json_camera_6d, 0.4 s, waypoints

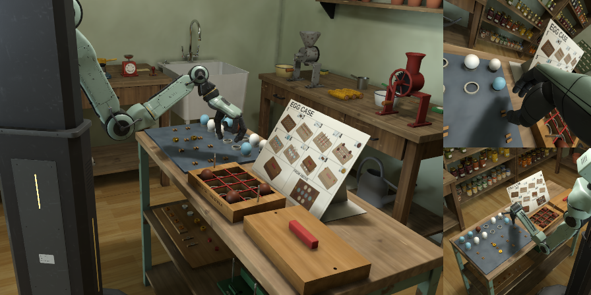R 28 -44 1650, -4 93 36, 97 12 -22, 46, tips 19 24 149, 31 88 150, 8 89 150, -13 48 80. Base. Camera 674, 4 -93 -37
{"arm": {"position": [0.028, -0.044, 1.650], "rotation": [0.254, -0.343, 0.904, 0.967, 0.124, -0.224], "gripper": 0.046, "thumb": [0.019, 0.024, 0.149], "index": [0.031, 0.088, 0.150], "middle": [0.008, 0.089, 0.150], "ring": [-0.013, 0.048, 0.080]}, "base": [0.000, 0.000, 0.000]}

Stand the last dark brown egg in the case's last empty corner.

{"arm": {"position": [0.065, -0.096, 1.783], "rotation": [0.241, -0.353, 0.904, 0.970, 0.121, -0.211], "gripper": 0.046, "thumb": [0.019, 0.023, 0.149], "index": [0.031, 0.088, 0.150], "middle": [0.008, 0.089, 0.150], "ring": [-0.013, 0.048, 0.079]}, "base": [0.000, 0.000, 0.000]}
